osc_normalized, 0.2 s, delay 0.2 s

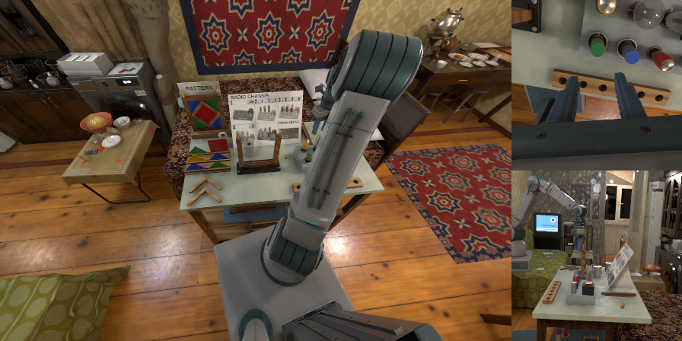R 458 -329 267, 1 0 -100, 7 -100 0, 39. Base. Camera -7 126 767, 56 -19 -81, -33 -95 0

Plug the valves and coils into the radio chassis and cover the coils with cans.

[0.130, 0.198, 0.189, 0.012, -0.090, 0.040, 0.30, 0.000, 0.000, 0.000]
